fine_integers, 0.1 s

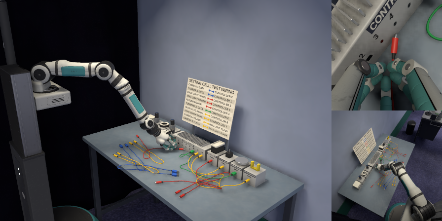R 685 -424 839, 65 -24 -72, -68 25 -69, 11, tips 0 -14 147, 14 -5 147, 9 9 146, -9 9 146, -14 -5 147. Base. Camera -487 -1811 1748, 59 73 -34, 78 -63 0
68522,-42449,83901,-14760,21104,-8451,1053,0,-1425,14663,1429,-478,14723,857,927,14600,-884,944,14583,-1441,-478,14721,0,0,0

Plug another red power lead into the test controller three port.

68530,-42429,83765,-14740,21070,-8470,0,0,-825,14263,429,-178,14123,257,327,14100,-183,344,14083,-441,-178,14121,2,-18,-1
